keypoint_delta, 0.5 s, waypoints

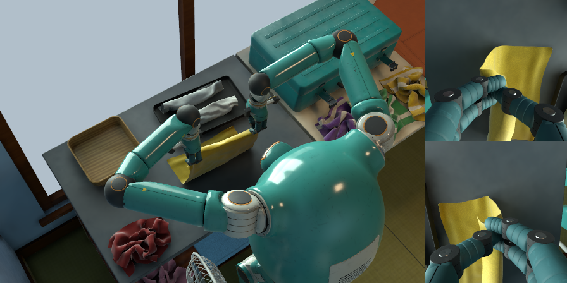R 179 1526 993, 2 100 -5, 51 -5 -86, 0, tips 0 0 143, 12 -4 144, -12 -2 146. L -39 1524 868, 2 100 -4, -52 5 85, 0, tips 0 3 144, 12 2 144, -12 -6 147. Base. Camera 2466, 2 85 52, 100 -2 0

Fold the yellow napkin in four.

R509532485512499480512495481t500521486i500485491m500482489 L509532485511499480511495480t500476485i500514492m500523487 B500500500
